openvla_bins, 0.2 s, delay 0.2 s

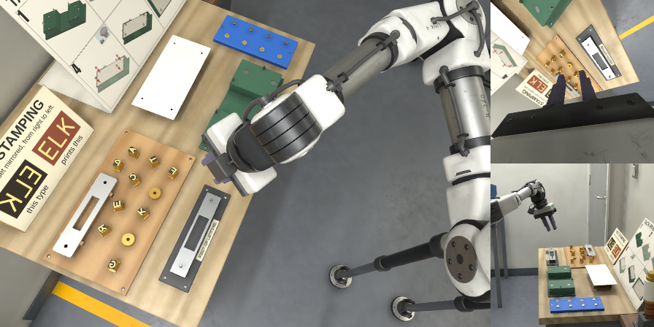R -51 9 622, -44 22 87, 56 83 7, 27. Base. Camera 771, 10 -40 -91

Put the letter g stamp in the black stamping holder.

94 156 127 99 135 167 62 128 128 128
